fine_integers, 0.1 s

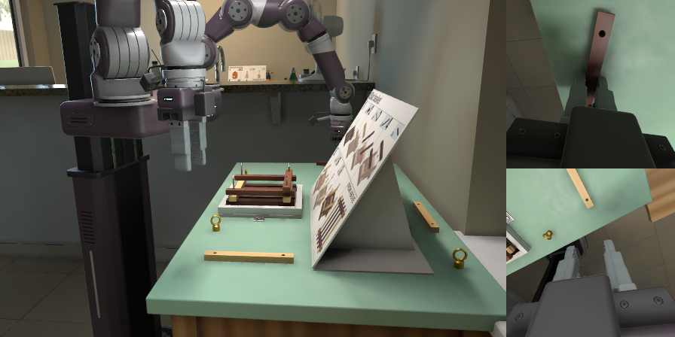R 305 -354 176, 1 0 -100, -9 -100 0, 36. L 451 363 16, -1 -1 -100, -5 -100 1, 15. Base. Camera 647 -975 338, -34 91 -25, 94 34 -2
30463,-35355,17593,31343,-1413,124,3581,45083,36284,1597,31340,-798,-155,1481,0,0,0

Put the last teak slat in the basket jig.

30460,-35353,17594,31358,-1418,138,3581,45080,36287,2398,31345,-798,-132,0,8,4,3
